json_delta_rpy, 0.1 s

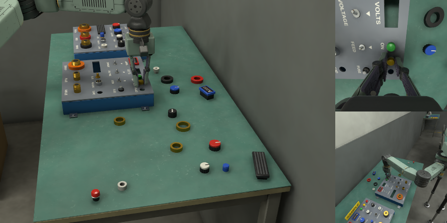R 735 52 69, 0 0 -100, 95 -31 0, 18. Base. Camera 220 -1000 664, 43 74 -52, 87 -50 1

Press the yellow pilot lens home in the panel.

{"arm": {"grip": 0.25}}
